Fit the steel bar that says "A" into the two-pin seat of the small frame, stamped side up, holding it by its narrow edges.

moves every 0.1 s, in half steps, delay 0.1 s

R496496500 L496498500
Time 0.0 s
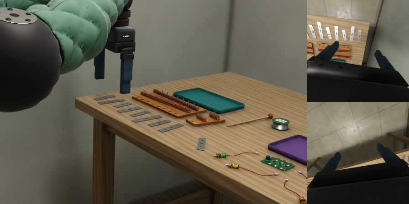C518 R478577513500600500448500585110e454534390 L459583678500600500448500585110e341576673

R496500500 L498502500
R498510500e505522512 L498510500e512512495
R498524500e507536512 L496524500e512526495
R498538500e505548512 L496538500e510538497
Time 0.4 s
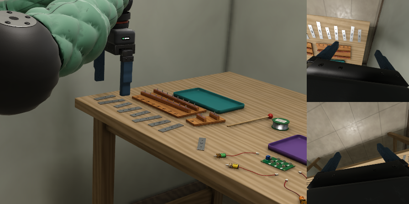C518 R478579513500600500448500585110e454535390 L459585678500600500448500585110e341577673

R498546502e505552510 L498548500e508542496
R496550500e505554510 L498552500e508544496
R496544500e505550510 L498544500e510542495
R498540500e505550510 L496538500e510540495
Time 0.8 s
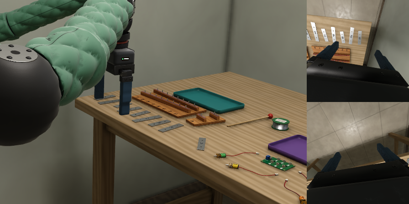C518 R478590513500600500448500585110e454545390 L459596678500600500448500585110e341587672

R496536500e505550510 L496536500e510540495
R496536500e505548510 L496538500e510538497
R498536500e507546510 L498536500e512538497
R498542500e505550510 L498542500e510542495
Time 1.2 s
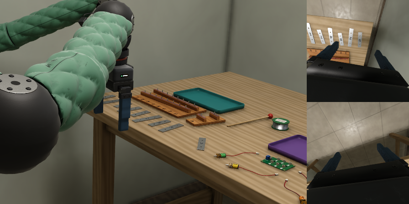C518 R478599513500600500448500585110e454554390 L458605678500600500448500585110e341595672

R498542502e505552510 L498542500e510542495
R498538502e505550512 L498540500e510540495
R498534500e505548510 L498536500e510538497
R496530500e505546510 L496532500e512536497
